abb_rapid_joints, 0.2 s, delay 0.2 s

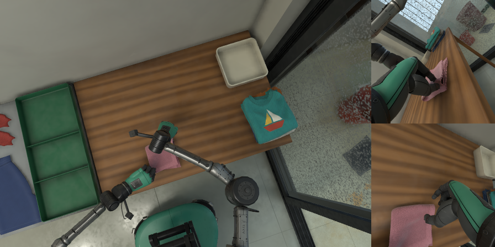R joints 87 31 -77 78 59 -91 78, 609 -141 82, -27 16 -95, 79 -52 -31, 29, tips 15 16 124, 15 77 125, 7 44 74, -10 40 66, -21 39 60. L joints 77 44 -93 106 96 -11 -51, 490 -48 41, 37 -41 -83, -1 89 -45, 0, tips 16 -36 126, 16 -53 126, 7 -45 63, -10 -43 56, -22 -42 51. Torso joints 203. Base. Camera 465 -191 1164, 16 -5 -99, -32 -95 0
T_ROB_R: MoveAbsJ [87.2,30.7,-77.1,78.3,59.2,-90.7,78.2], vmax, fine, tool0;
T_ROB_R: g_MoveTo 29.0;
T_ROB_R: Set_thumb [14.9,16.3,124.5];
T_ROB_R: Set_index [15.1,76.8,125.5];
T_ROB_R: Set_middle [6.6,43.9,74.2];
T_ROB_R: Set_ring [-9.6,40.0,65.7];
T_ROB_R: Set_little [-20.9,39.1,59.5];
T_ROB_L: MoveAbsJ [77.0,44.3,-92.8,106.3,96.2,-11.4,-50.7], vmax, fine, tool0;
T_ROB_L: g_MoveTo 0.0;
T_ROB_L: Set_thumb [15.7,-36.1,125.5];
T_ROB_L: Set_index [16.3,-53.3,126.0];
T_ROB_L: Set_middle [6.6,-44.9,62.7];
T_ROB_L: Set_ring [-10.0,-43.1,56.0];
T_ROB_L: Set_little [-21.9,-42.0,50.9];
Set_torso [203.3];
Set_base [0.0,0.0,0.0];

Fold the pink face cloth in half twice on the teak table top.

T_ROB_R: MoveAbsJ [88.0,30.4,-76.5,77.8,59.6,-91.7,77.5], vmax, fine, tool0;
T_ROB_R: Set_thumb [14.5,15.8,124.0];
T_ROB_R: Set_index [15.1,76.7,125.5];
T_ROB_R: Set_middle [6.6,43.9,74.3];
T_ROB_R: Set_ring [-9.6,40.0,65.4];
T_ROB_R: Set_little [-21.6,39.2,59.1];
T_ROB_L: Set_thumb [15.4,-49.9,121.0];
T_ROB_L: Set_index [18.1,-40.3,121.2];
T_ROB_L: Set_middle [6.7,-44.7,62.8];
T_ROB_L: Set_ring [-10.1,-43.3,55.9];
T_ROB_L: Set_little [-21.5,-41.9,50.8];
Set_base [-0.2,0.0,0.0];
